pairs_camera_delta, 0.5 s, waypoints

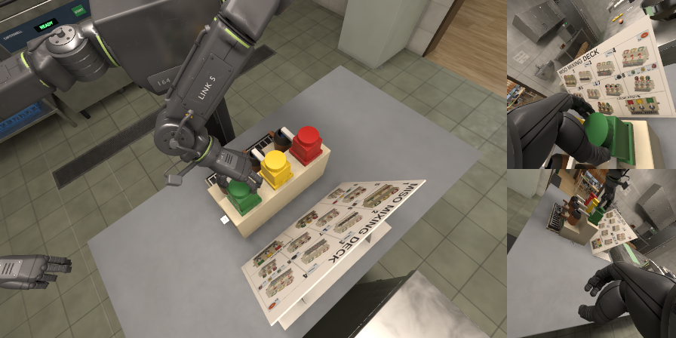R -452 229 555, 10 47 88, 99 -10 -7, 22, tips 13 22 104, 20 57 105, 6 56 105, -9 34 55, -18 33 50. L -32 39 562, 10 47 88, -97 -14 19, 55, tips 13 -5 104, 20 -73 105, 5 -73 105, -8 -34 56, -18 -33 50. Base. Camera 750, -10 -47 -88

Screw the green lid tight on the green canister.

R: position x=+0 y=+0 z=+0 rotation rx=+0.0 ry=-0.2 rz=+0.1 grip=+1 thumb thumb_x=+0 thumb_y=+0 thumb_z=+0 index index_x=+0 index_y=+1 index_z=+0 middle middle_x=+0 middle_y=+0 middle_z=+0 ring ring_x=+0 ring_y=+0 ring_z=+0 little little_x=-1 little_y=+0 little_z=+0 | L: rotation rx=+0.6 ry=+2.0 rz=+3.7 grip=-10 thumb thumb_x=+0 thumb_y=-5 thumb_z=+0 index index_x=+0 index_y=+5 index_z=+0 middle middle_x=+0 middle_y=+4 middle_z=+0 ring ring_x=+0 ring_y=+0 ring_z=-1 little little_x=+0 little_y=+0 little_z=+0 | base forward=+0 left=+0 turn_left=-0.1
